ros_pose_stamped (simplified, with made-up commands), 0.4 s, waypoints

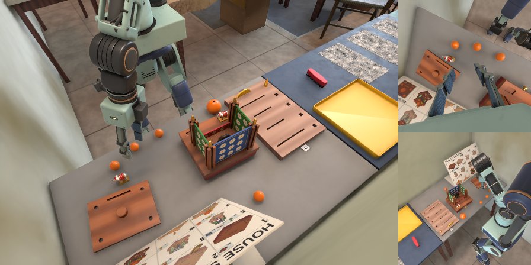R 406 -203 107, -1 -17 -99, -64 76 -12, 58. Base. Camera 804 -210 629, -50 29 -81, 54 84 -4
pose: {position: {x: 0.4062, y: -0.2033, z: 0.1071}, orientation: {x: 0.341, y: -0.936, z: 0.076, w: 0.035}}
gripper: {position: 0.0577}
base: {forward: 0.0000, left: 0.0000, turn_left: 0.000}

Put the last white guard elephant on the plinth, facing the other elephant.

pose: {position: {x: 0.4215, y: -0.2649, z: 0.1005}, orientation: {x: 0.057, y: -0.995, z: 0.083, w: 0.010}}
base: {forward: -0.0004, left: -0.0003, turn_left: 0.000}
